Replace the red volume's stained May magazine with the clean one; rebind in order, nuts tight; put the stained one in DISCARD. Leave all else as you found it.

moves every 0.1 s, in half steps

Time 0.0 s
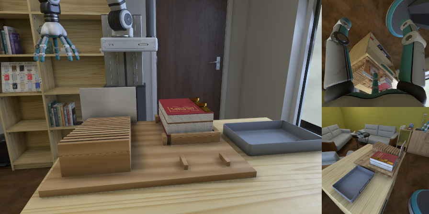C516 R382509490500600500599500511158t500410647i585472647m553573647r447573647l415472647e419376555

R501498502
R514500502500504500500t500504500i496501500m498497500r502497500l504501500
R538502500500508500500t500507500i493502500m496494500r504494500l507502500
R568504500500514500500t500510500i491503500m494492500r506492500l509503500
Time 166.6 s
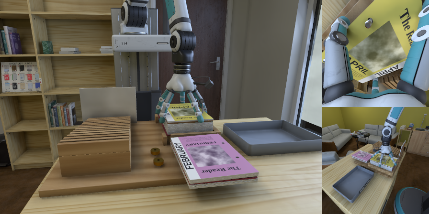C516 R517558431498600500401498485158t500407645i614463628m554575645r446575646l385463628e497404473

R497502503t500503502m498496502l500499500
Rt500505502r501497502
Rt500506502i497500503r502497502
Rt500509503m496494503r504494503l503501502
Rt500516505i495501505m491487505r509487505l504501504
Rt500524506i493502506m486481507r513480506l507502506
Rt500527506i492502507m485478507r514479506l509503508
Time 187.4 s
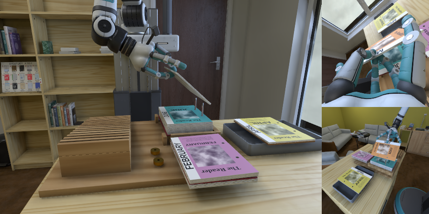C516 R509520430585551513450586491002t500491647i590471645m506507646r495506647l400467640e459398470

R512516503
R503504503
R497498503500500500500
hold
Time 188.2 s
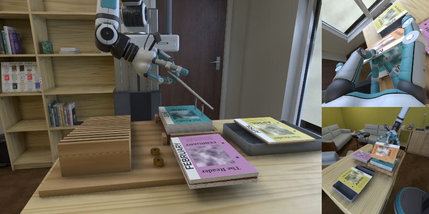C516 R510524430586550512450587493002t500491647i590471645m506507646r495506647l400467640e460401468

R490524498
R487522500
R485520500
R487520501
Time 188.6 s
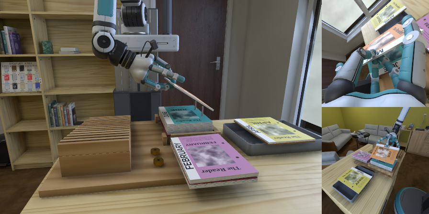C516 R507529430586550512451587493002t500491646i590471645m506507646r494507647l400467640e458405465

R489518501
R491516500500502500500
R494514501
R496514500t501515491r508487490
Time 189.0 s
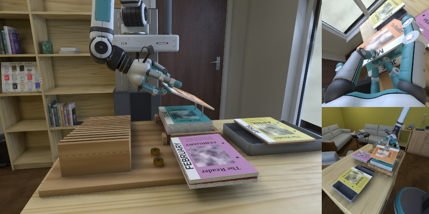C516 R505533429586550511451587493002t500492646i590471645m506507646r494507647l400467640e456408463

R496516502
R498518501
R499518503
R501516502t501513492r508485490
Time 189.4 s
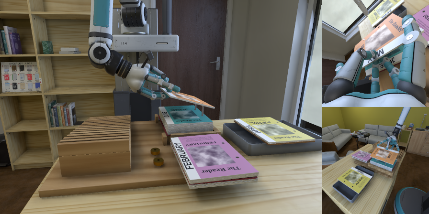C516 R504537429586550511451587493002t500493645i590471645m506508647r494508647l400467640e455411461

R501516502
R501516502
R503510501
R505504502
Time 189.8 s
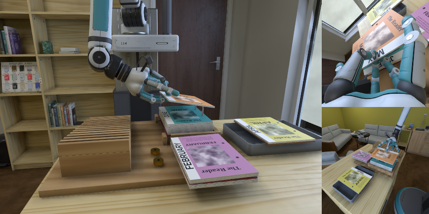C516 R504540429586550511451587493002t500493645i590471645m506508647r494509647l400467640e455414460

Rt501512493m492488492r508484489
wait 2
R505502502
R504504505
hold
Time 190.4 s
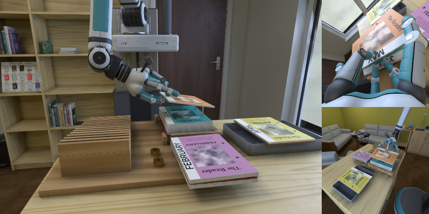C516 R504540429586550511451587493003t500493645i590471645m506509647r494509647l400467640e455414460

Rt501511493m491488491r508483489
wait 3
R505500506t501510494r508483488
R506502508
R506502508
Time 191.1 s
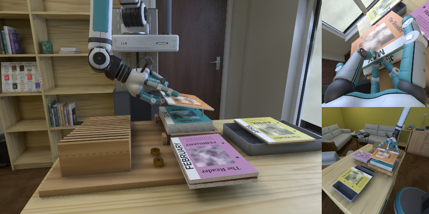C516 R504541429586550511451587493002t500493645i590471645m506509647r494508647l400467640e455414460

hold
hold
R505500506
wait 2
R505510506
R503522507
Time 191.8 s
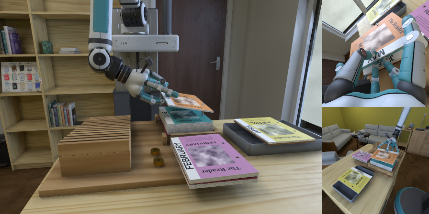C516 R504541430586550511451587493002t500493645i590471645m506509647r494508647l400467640e455415459

R505526506t501510494m491487491r509483488
R505526506t501510495
R505526506t501509495m492487491
R504526505t501509495m491486490
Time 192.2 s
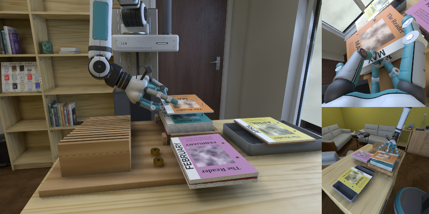C516 R503547430586550511451587493003t500494645i590471645m506510648r494509648l400467640e454420457

R502524505t501508495m492486490
R502520504
R502512504t501508496m492485490
R502504504t501508496m491484489r510481486
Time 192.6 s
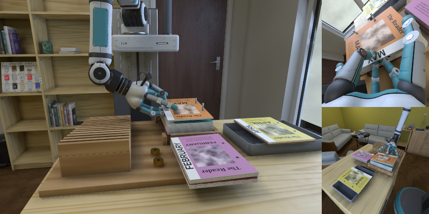C516 R503551430586549511451587493003t500493645i590471645m506510647r494509648l400467640e454424455

Rt501508496m492486491r511481486
hold
R499498503500500500500
Rt501508496m492485490r511482487
Rt501509495m491485489
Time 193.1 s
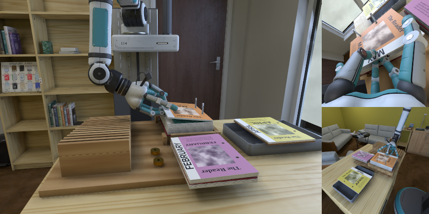C516 R503551430586549511451587493003t500492646i590471645m506508647r494508647l400467640e453424455

R501498502
hold
Rt501506497m494491494r507488492
R502500504t500501499m499498498r502497498
Rt500499500m500501500r500501500
Rm501500500r499500500
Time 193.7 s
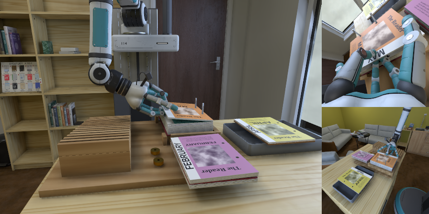C516 R503552430586549511451587493004t500492646i590471645m507509648r494509648l400467640e454424455

Rt500499500m501500499r499500499
Rt500499500m501500499r499500499
Rt500496500m502503499r498503499
Rt500493500i510497495m503505500r496505499l495498496
Rt500492500i515495491m504505500l493498495
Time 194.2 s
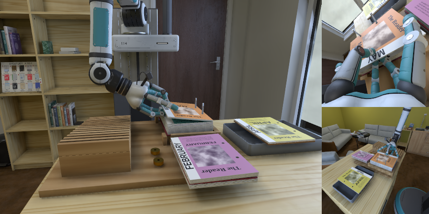C516 R503551430586550511451587493011t500485646i594469643m508510645r492510645l398467639e454424455

R499500503t500496500i514495491m504506501r496506500l490497492
Rt500500501i511497492
Ri510497492l494498495
Rt500501500m503506503r497506503l496499496
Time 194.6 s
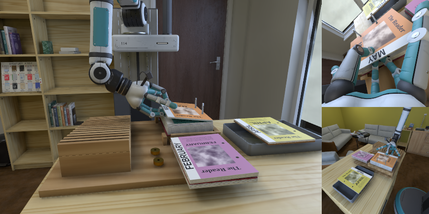C516 R503551430586550511451587493014t500484647i609465633m509512645r491512644l390464632e454424455

Ri505498496
R496502502r497506504l497499497
R494502501m503506503r497506504l497499498
R490502502i502500498m502506503
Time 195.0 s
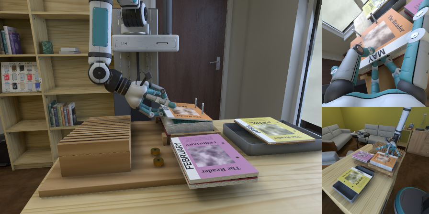C516 R503551430586550511451587493016t500484646i611464631m510513646r490512646l389464631e453424455

R486502502m502506503
R480502500m501506503r498506503
R478502499i503499497r499506503
R473502499
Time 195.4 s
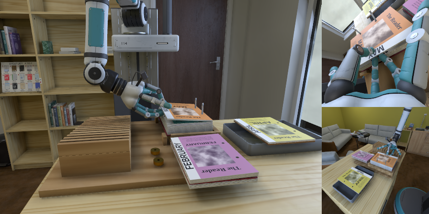C516 R499551430586549511451587494019t500484646i611464631m511515647r489515648l388464629e451424456

R472500497r500505502
R479498497m499499500r501500500
R488498499i502499498m498496498r502496498
Rm498495498r502495498
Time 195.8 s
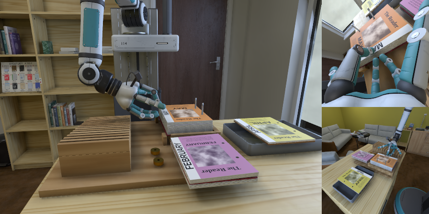C516 R495552429586549511451587494021t500484646i612464630m510516648r490517648l388463629e448425456

Rr501496498
Ri500500499
R499492503
R499474503499498503500
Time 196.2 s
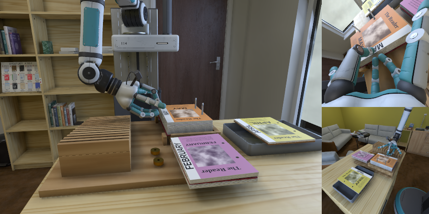C516 R495550429586550511451587493016t500484646i610464632m509513647r491513647l388463629e448424456

R506456504498500510500i503499497
R522448505495500528500i504499496
R538450507495500546500i504499496
R550466508494498560500i504499496
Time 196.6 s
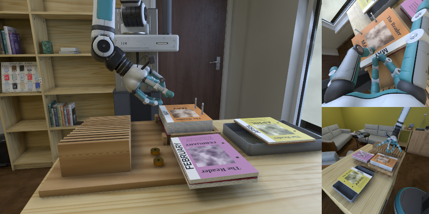C516 R500541430570570510430571491016t500484646i610465632m509513647r491513647l388463629e457407464

R554484508492498570500
R549492506492500565500
R537494503492500550500
R528498503493500538500
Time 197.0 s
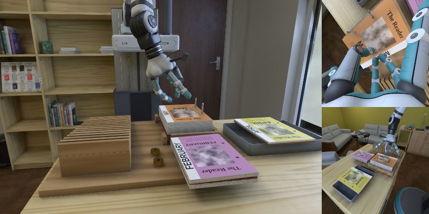C516 R509541431534594505407534487016t500484646i611464631m509513647r491513647l388463629e476393476

R524498504494500536500
R526496504496500535500
R527496505496500535500
R527500505494502536500
